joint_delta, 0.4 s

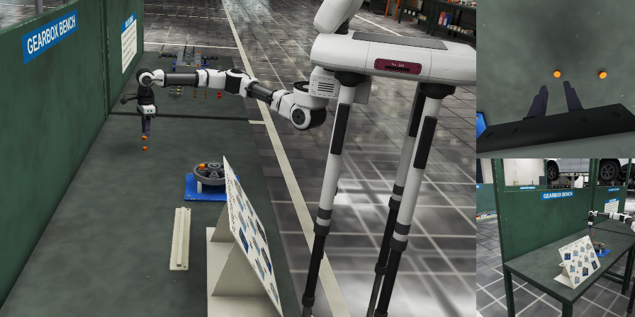R joints 31 97 -91 66 -83 92 -6, 878 28 84, -1 0 -100, 67 -75 0, 31. Torso joints 634. Base. Camera 76 1652 786, 22 -89 -41, -96 -27 7

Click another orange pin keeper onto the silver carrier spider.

R494482488488486480490500
